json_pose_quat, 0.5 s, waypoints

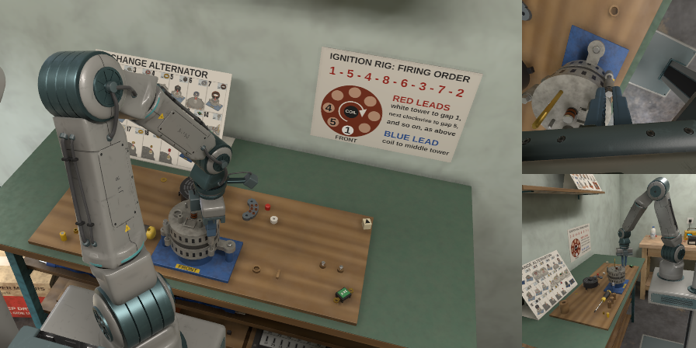R 375 -25 165, 0 1 -100, -89 -46 -1, 9. Base. Camera -416 -314 1087, 73 17 -67, 26 -96 4
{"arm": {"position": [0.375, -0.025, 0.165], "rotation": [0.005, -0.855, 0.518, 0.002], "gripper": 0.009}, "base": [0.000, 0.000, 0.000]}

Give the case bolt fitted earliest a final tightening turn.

{"arm": {"position": [0.375, -0.025, 0.164], "rotation": [0.005, -0.917, 0.398, 0.005], "gripper": 0.000}}
